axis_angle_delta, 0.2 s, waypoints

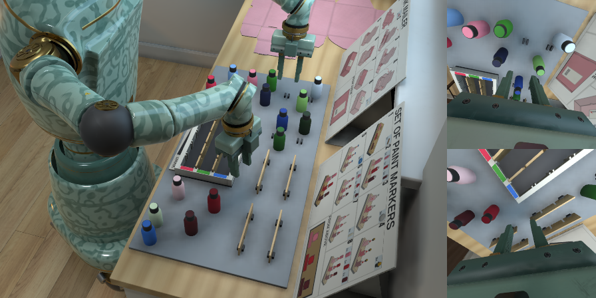R 543 -200 114, 7 -2 -100, 38 92 1, 36. L 590 147 123, 0 -20 -98, 100 0 0, 36. Base. Camera 718 -927 983, -19 65 -74, 96 28 -1

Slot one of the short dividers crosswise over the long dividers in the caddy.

right position: 1.4 -4.8 0.0; rotation: 0.04 0.06 -1.00 27.1
left position: 0.0 -0.1 0.0; rotation: 0.86 -0.26 -0.43 0.8
base: 0.0 0.0 0.0
